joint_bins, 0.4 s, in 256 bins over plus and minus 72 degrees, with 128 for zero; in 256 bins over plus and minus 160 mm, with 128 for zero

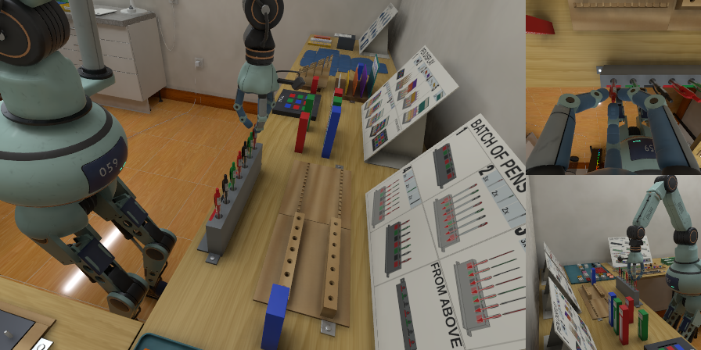R joints -18 22 115 -4 36 142, 403 138 937, 0 0 -100, -51 -86 0, 16, tips 0 -16 146, 14 8 147, -14 8 147. Torso joints 287. Base. Camera 548 -459 1270, -15 77 -62, 97 24 6

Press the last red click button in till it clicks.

127 122 126 128 136 129 52 128 122 128 133 131 128 122 132 128 128 128 128 128
